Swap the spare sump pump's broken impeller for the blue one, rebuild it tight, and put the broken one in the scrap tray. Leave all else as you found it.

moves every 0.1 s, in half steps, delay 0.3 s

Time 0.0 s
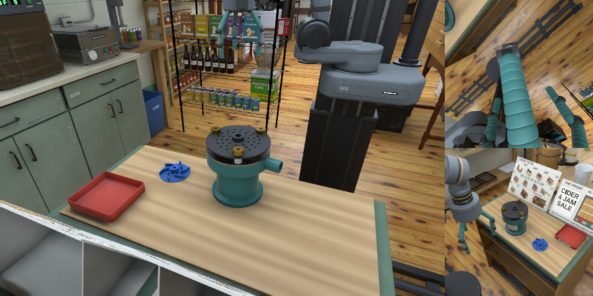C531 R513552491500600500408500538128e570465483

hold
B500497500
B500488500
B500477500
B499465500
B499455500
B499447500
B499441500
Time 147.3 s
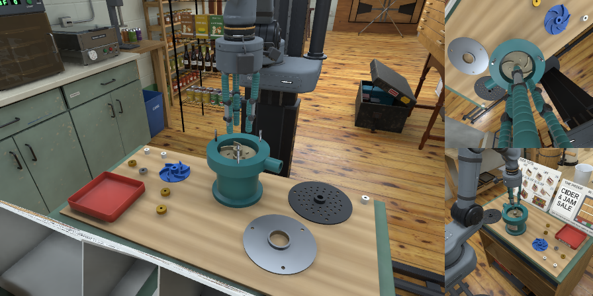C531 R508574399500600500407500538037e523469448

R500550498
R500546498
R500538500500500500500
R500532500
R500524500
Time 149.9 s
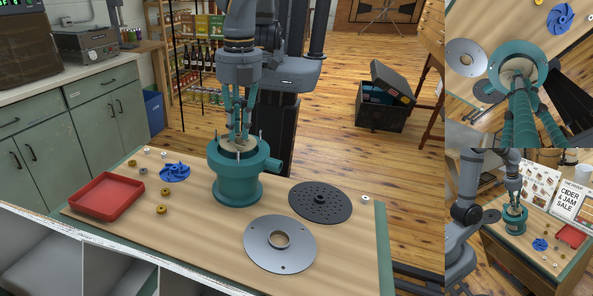C531 R508578399500600500407500538021e522471445

R390488491
R370498491
R364508490
R366518491
R372536490
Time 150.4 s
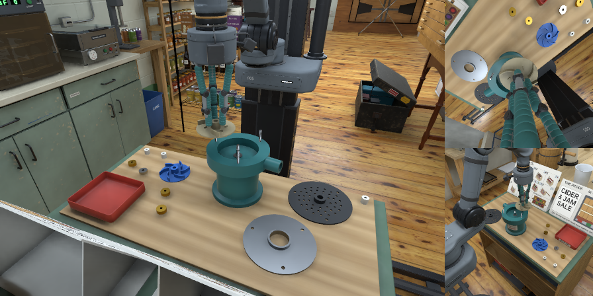C531 R491568397500600501407500538021e516471447

R376554490
R384570490
R388578491
R390582491
R392582491
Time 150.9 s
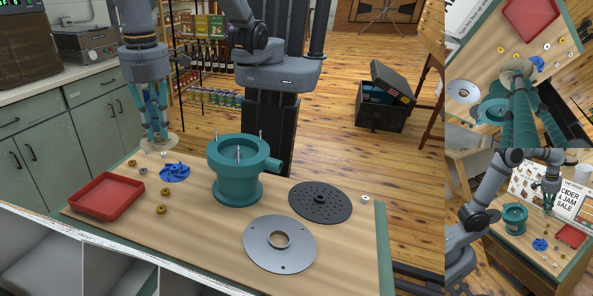C531 R459576395501600501407501538021e492482439

R400578491
R412572491
R439558491
R465542494
R485522493
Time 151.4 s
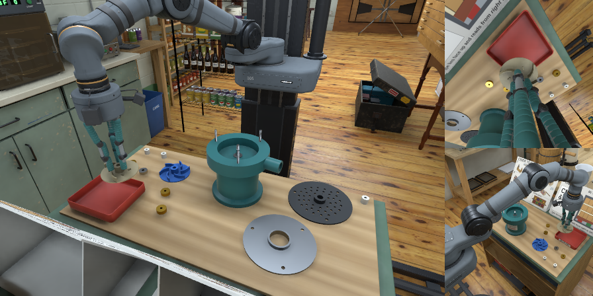C531 R428599394501600501408501538021e469506433

hold
hold
hold
hold
hold
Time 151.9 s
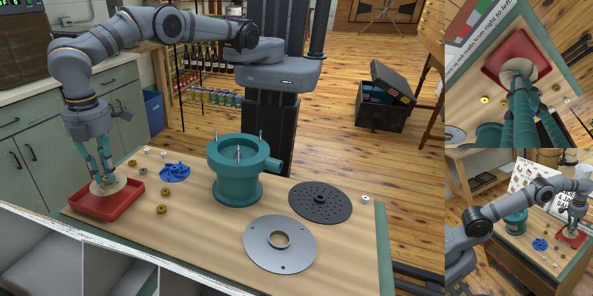C531 R421607393500600500407500538021e463521433

R500522500
R498542502
R496548501
R498540500
R500530500
R500520500
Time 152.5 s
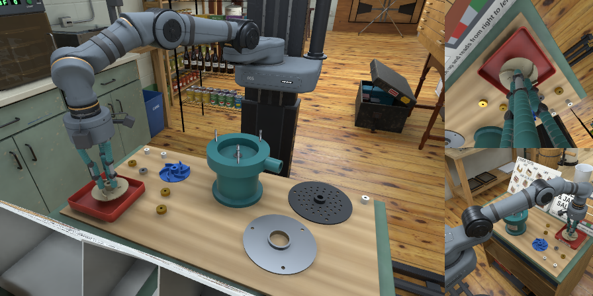C531 R421612393500600500407500538021e462523432

R500510500
hold
hold
R500504500500500500513
hold
hold
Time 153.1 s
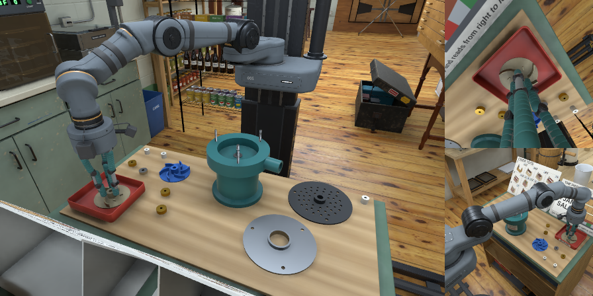C531 R421618393500600500407500538021e462527432

R500504500
hold
hold
R500494500
R500474500
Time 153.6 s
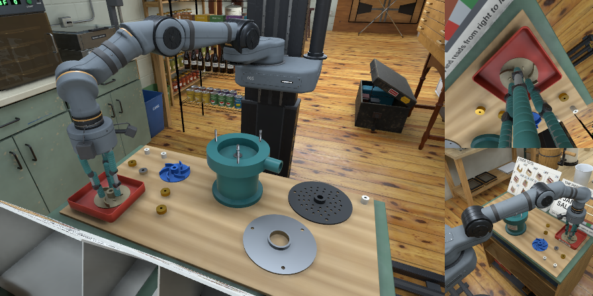C531 R421618393500600500407500538034e462527432

R509456508
R529446521
R551454535
R571472549e555402512
R583488559e567414514
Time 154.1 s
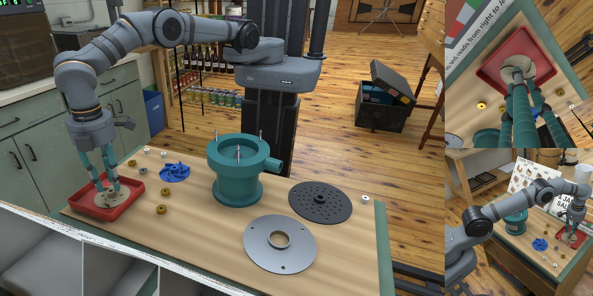C531 R422612394500600500407500538034e463522432

R598492564
R601492570
R595494569
R585496560
R563498544
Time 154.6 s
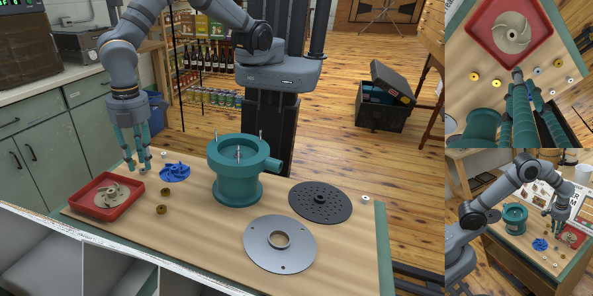C531 R443606408499600499407500538034e477496437

R542498530
R522500516
hold
hold
hold
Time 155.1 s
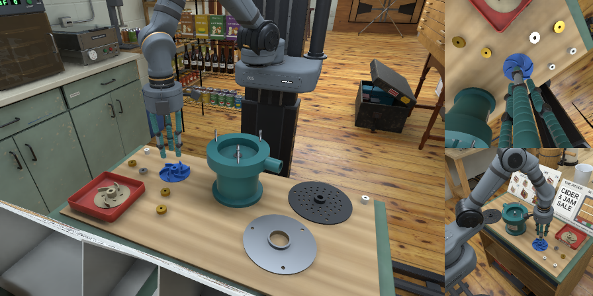C531 R461604420499600499407500538034e489484443

R498526502
R498552502
R498558502
R500550500
R502536500
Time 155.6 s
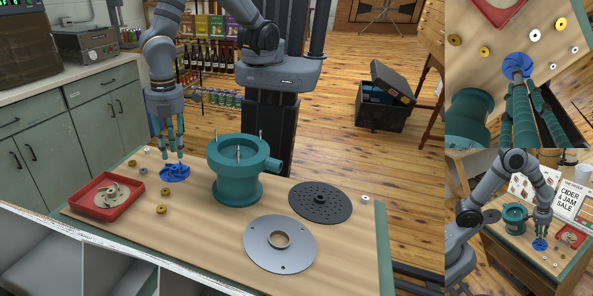C531 R461606421500600500407500538034e488485442

R500524500
R500512498
R500504500
hold
hold
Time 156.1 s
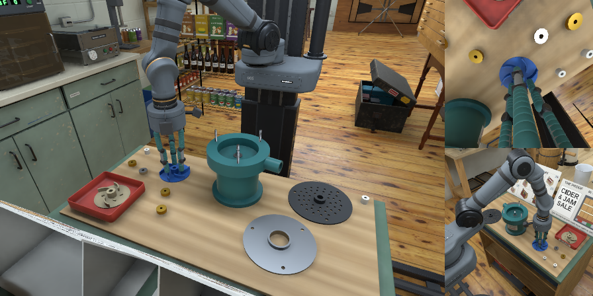C531 R461619421500600500407500538034e483493438

R500502500500500500490
R500502500500500500490
R500502500500500500490
R500502500500500500490
R500500500500500500492
hold
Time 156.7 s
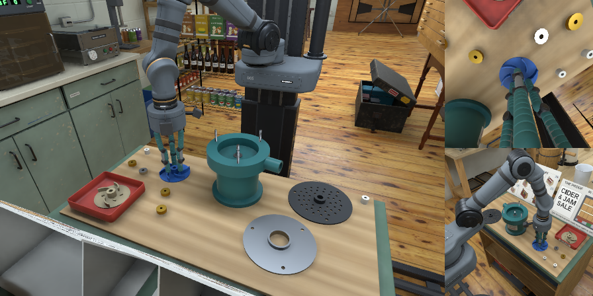C531 R461619421500600500407500538024e483493438

hold
R500500500500500500490
hold
hold
R500488500
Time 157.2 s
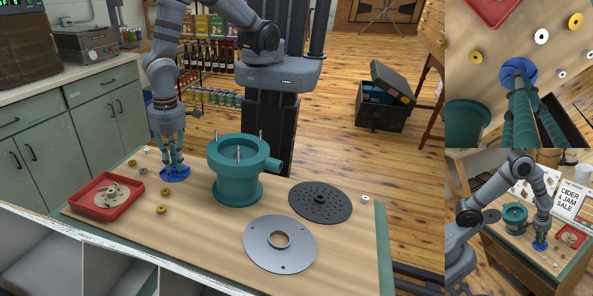C531 R461619421500600500407500538022e483493438

R500464500
R502440500
R502426500
R509418497
R518408491
